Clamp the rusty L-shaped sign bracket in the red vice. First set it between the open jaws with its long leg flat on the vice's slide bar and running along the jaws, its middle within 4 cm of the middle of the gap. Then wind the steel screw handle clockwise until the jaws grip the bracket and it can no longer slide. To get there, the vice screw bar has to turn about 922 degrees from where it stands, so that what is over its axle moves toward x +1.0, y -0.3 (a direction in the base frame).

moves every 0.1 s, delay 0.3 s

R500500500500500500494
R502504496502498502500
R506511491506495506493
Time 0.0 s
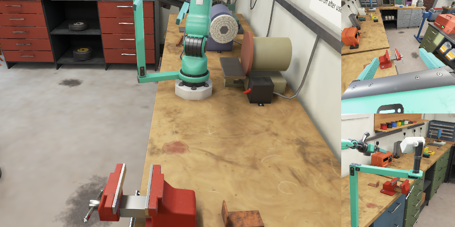C532 R489548454469538413406475523110

R511521483513489511500
R516530476520484515494
R519536470525480518500
R521538467527476520494
R523539465526474520500
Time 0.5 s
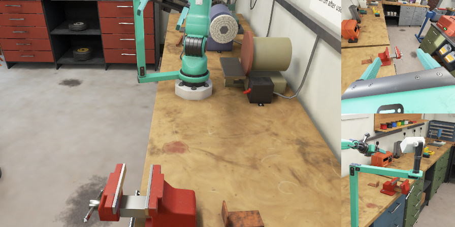C532 R492554450473545415408463510092

R524538464525472521494
R525538463522470521500
R525537461519469522494
R526537460514467522500
R526536458510466523494
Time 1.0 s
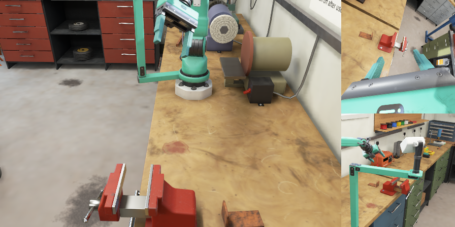C532 R501570435485569429428444460080

R526536457507465524500
R525536457505465524494
R525537457503465525500
R525537458502465525494
R524538458501465525500
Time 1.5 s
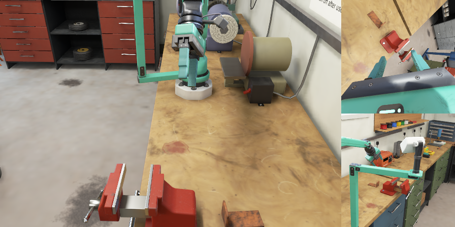C532 R511585418493577436477437426062

R524539459502465525494
R523540461503465525500
R523541463506465524494
R521543466510465523500
R519544470513466522494
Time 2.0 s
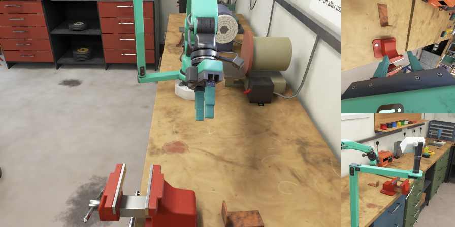C532 R520601400498578437538442428050

R517545474516466520500
R515545477519466518494
R513544482520467515500
R511542486519469513500
R509540490518472510500
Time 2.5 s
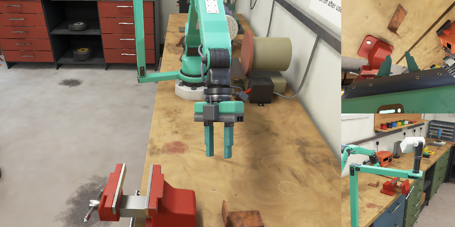C532 R528620387500588453583473451032

R506537493516474508500
R504535496514475507500
R503531498512477505500
R502527499509481504500
R501520500506486502500
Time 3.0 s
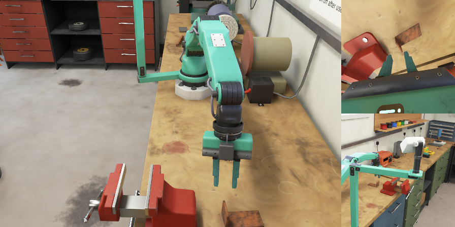C532 R531636383501598478599496485032

R500511500503492501500
hold
hold
hold
R500500500
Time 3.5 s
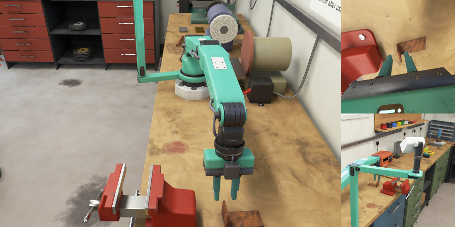C532 R532644383500599487600500504032

R500501500
R500507499501500500500
R501514499
R501522499502500500500
R501527500502500500500
R500526500
R500522500
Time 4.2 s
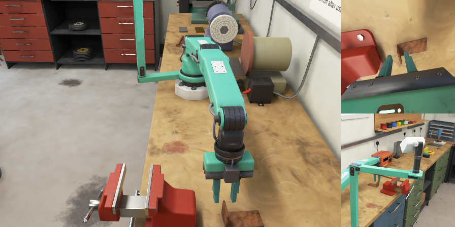C532 R532648383500599488600500505032

R500513499
hold
hold
R500500500500500500468
hold
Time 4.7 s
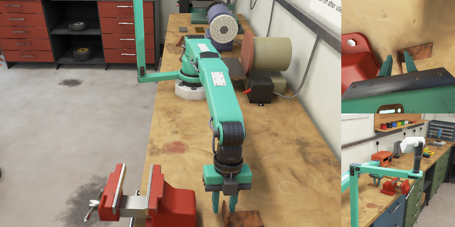C532 R532656382500599490600500504032

hold
hold
hold
hold
hold
hold
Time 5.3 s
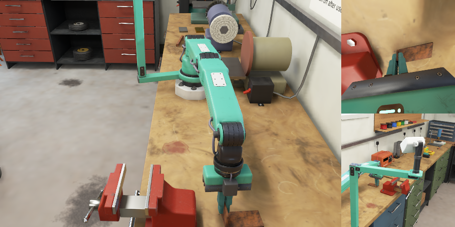C532 R532656382500599490600500504005

R499491500500501500500
R498481500500503500500
R495469500497511499500
R493461500494520497500
R489459501490525496500
R486460501486527495500
R482462502484527494500
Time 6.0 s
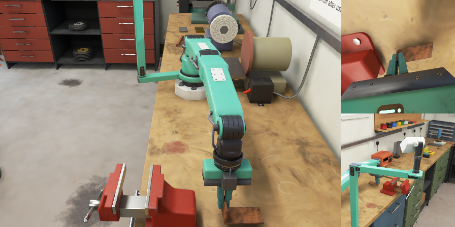C532 R531648383500599487600499494005

R478461503481528493500
R473461504481530491500
R466462506482532490500
R460465509487533489500
R455469512494534488500
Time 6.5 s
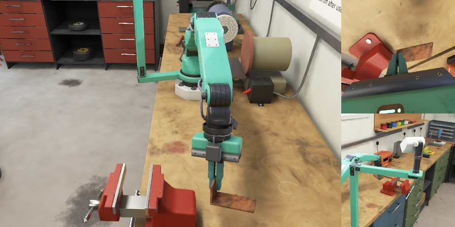C532 R523632383499593464589484457005

R452474515503534487500
R451481517510534487500
R452486518516533488500
R453492519518532489500
R454497519519532490500
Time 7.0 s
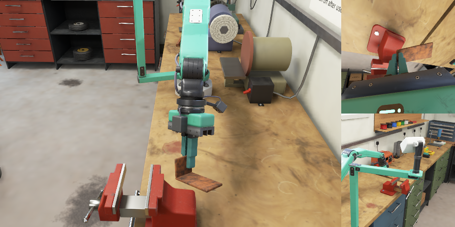C532 R504620389495592460555469422005

R456502518516531491500
R460505515512528493500
R468506511507523496500
R477506507504516497500
R488504504
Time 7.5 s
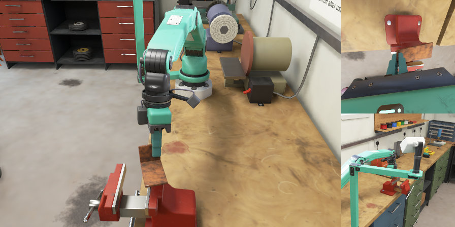C532 R486619396497599486510487401005

hold
R499500500499501500500
hold
hold
R499507494
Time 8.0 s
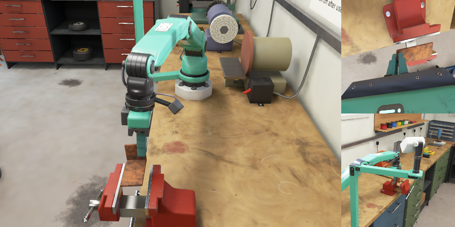C532 R480620398497599490495490401005

R499516489
R499527484
R499533482
R499535485
R499533489
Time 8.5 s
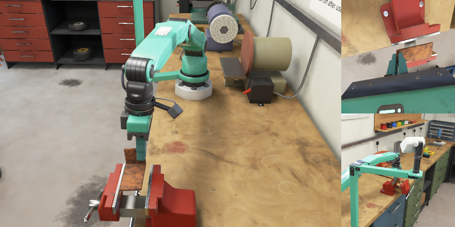C532 R479625395497599490495490401005

R500526493
R500520496
R500513498
R500509499500500500510
R500506499500500500504
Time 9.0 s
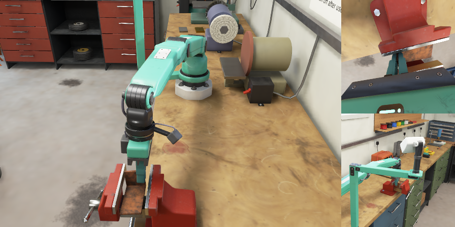C532 R479638391497599490495490401005

R500503498500500500507
R500503498
R500502498500500500515
hold
hold
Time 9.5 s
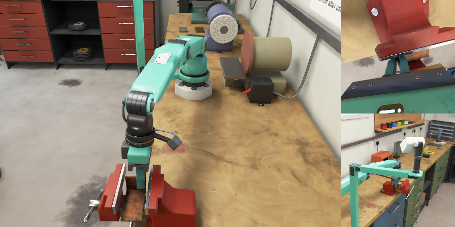C532 R479640390497599490495490401012

hold
R500491500499500500500
R499480501497499501500
R495465505495491503500
R491457510495483504500
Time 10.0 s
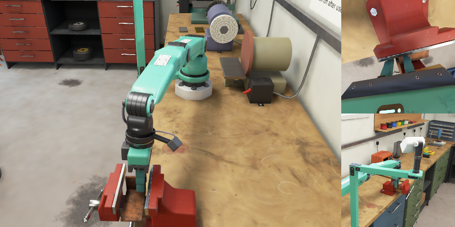C532 R479640390497599490495490401025

R486462515494478506500
R483474518493477507500
R481483521492478508500
R478492524492476510500
R473501526491473513500
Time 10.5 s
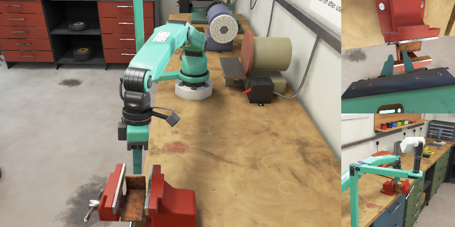C532 R475626394494598481517482403025

R468512527491470516500
R467524525491468519500
R467533519492467522500
R469541511493466524500
R472545503493467526500
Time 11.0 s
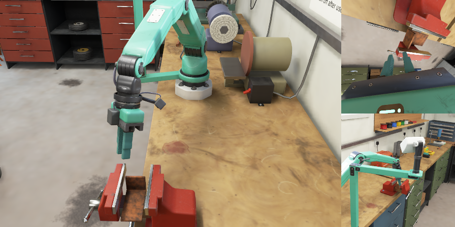C532 R464627404486592465556478420025

R477548495494467527500
R481548488494469528500
R484546482495471528500
R487540481496476524500
R490531482497485516500
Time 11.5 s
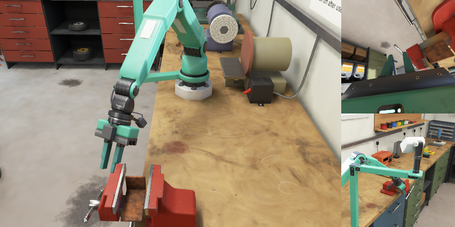C532 R454646405475581447591501458025

R493520486498493508474
R496511492
hold
hold
hold
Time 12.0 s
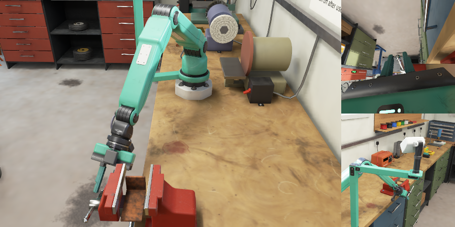C532 R449658399470572438595520478015

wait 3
R500493502502500499500
R500483505503500499500
R500467504504500499500
R500453499504500499500
R499445487502500498500
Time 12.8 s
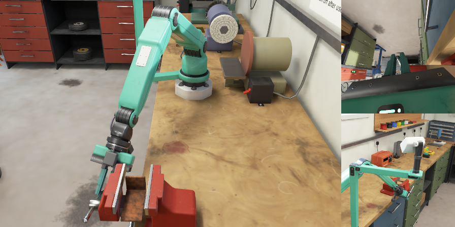C532 R450657399471574439595520478012

R498442473500500498500
R498449458498500499500
R497462449498499499500
R497480449499499499500
R497494452
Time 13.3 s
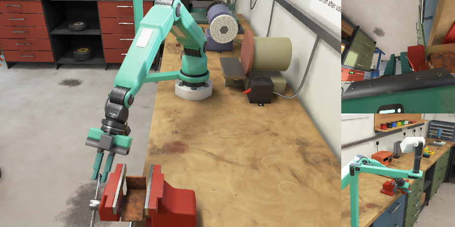C532 R450638394474579444596519481014

R498502460499499499500
R498506470
R499507481499500500513
hold
hold
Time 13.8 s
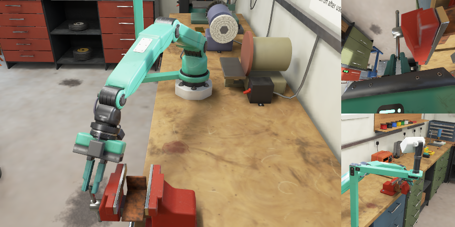C532 R449633377476580445597516482013

hold
R498500500
hold
hold
hold
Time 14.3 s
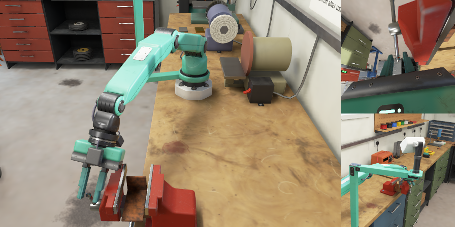C532 R449634374476579444597517482026

R499498512499500501500
R499496525
R498496537499501502500
R499504544
R499513548499502502500
R501528547
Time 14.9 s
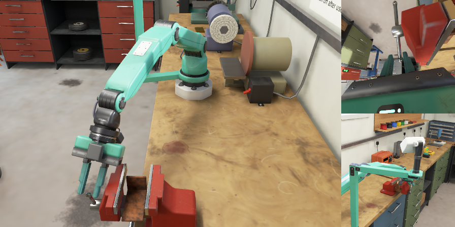C532 R449633380475578443597518482026

R503543543498502502500
R504556529497501502500
R503563513494501502500
R502562493492501502500
R501557477490501501500
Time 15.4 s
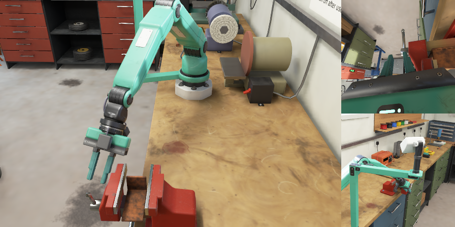C532 R449645398472576441596520479026

R500542470488502501500
R500527473487502502500
R500513481490501502500
hold
hold
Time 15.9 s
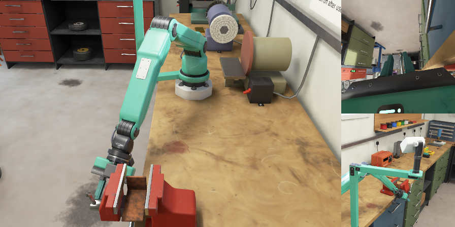C532 R449667391468566432595519475026

R500500499499500500474
hold
hold
hold
hold
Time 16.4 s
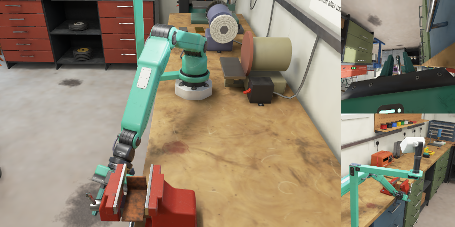C532 R449668388467562428595519473023

R500496508504500499500
R501491518509499498500
R501479527513499498500
R501466532512499498500
R501452527510499498500
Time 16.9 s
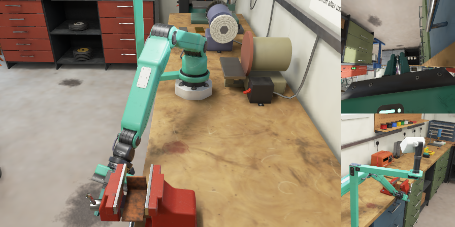C532 R450667390468565431595519474012

R500442517508499499500
R500438500505499499500
R499438483503499499500
R498443465500500498500
R497451450498500499500
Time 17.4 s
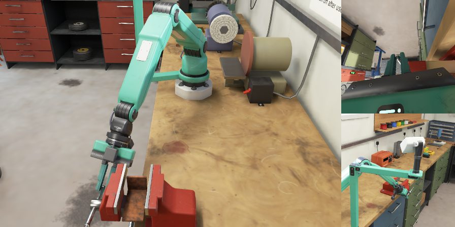C532 R451650400472577442596520481013

R497469445498499499500
R497486447498499499500
R498498454
R498504464498499500500
R499506475498499500513
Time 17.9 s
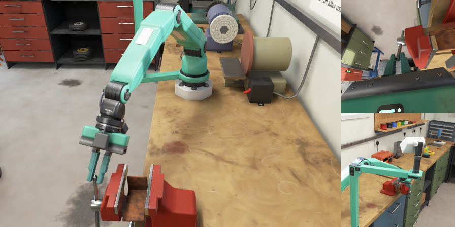C532 R450633384476580445597517482013

R499504486
hold
hold
hold
hold
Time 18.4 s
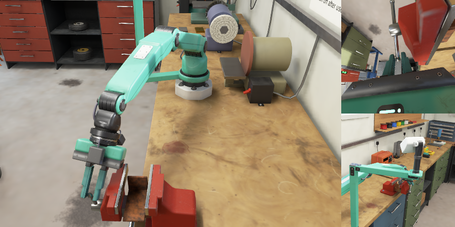C532 R450634374477579444597516483026

hold
R499500500500500500500
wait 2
R499498512
R499495525499501501500
R498495536
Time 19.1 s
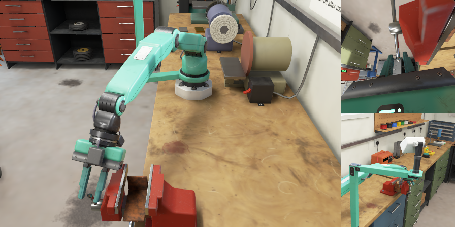C532 R449634374476579443597517483026

R500504543499501502500
R500513548499501502500
R501528548499501502500
R502542543498502502500
R504556529497501502500
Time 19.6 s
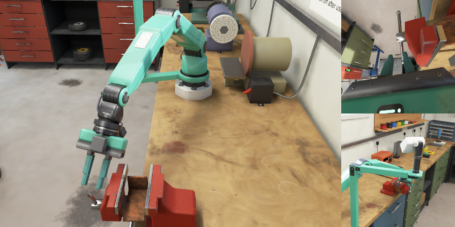C532 R449635388474577442596519481026

R503563513494501502500
R502563493492501501500
R501557477490502501500
R500542470488501501500
R500527473488501502500
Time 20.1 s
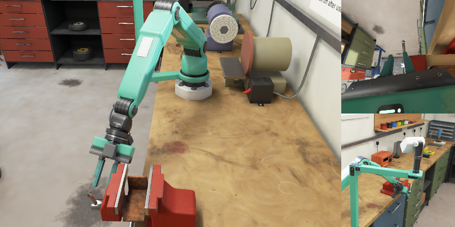C532 R450656398471573438596520478026

R500513481490501502500
hold
hold
R500500499499500500474
hold
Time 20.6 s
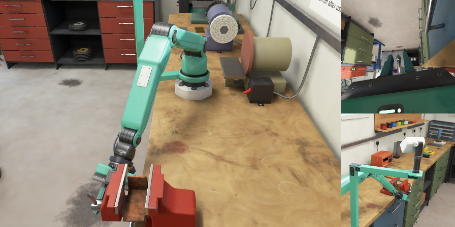C532 R450668389468562429595519474026

hold
hold
R500500501
R500496508504500499500
R501491518509499498500
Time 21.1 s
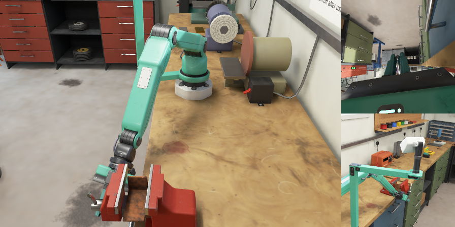C532 R450668388468562428595518473012

R501479527512499498500
R501466532512499498500
R501452527510499498500
R500442517508499499500
R500438500506499499500
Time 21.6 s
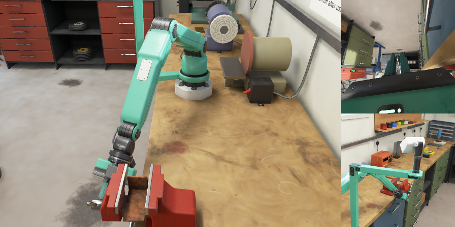C532 R451663395470571436595519477012

R499438483503499499500
R498443466500500498500
R498450450497500499500
R497468445498500499500
R497486447499499499500
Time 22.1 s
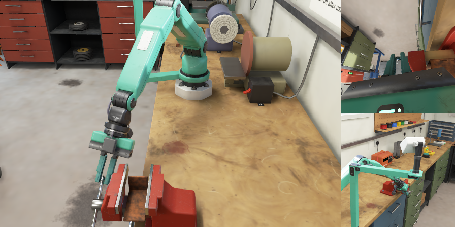C532 R451641397474579444597519482014

R498497454
R498504465498499500500
R499505475498500500513
hold
hold
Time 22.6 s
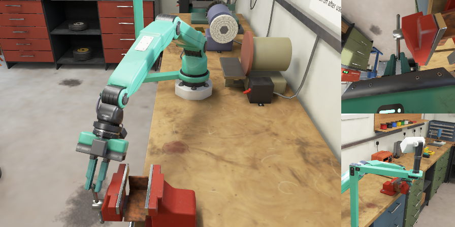C532 R451633378477580445597516483013

R497501498
hold
hold
hold
hold
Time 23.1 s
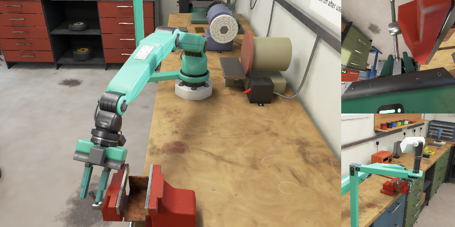C532 R450634374477579444597516482026

R499498512500500501500
R499496525499500501500
R498496536499501502500
R500504544499501502500
R500513549499501502500
R501529548499502502500
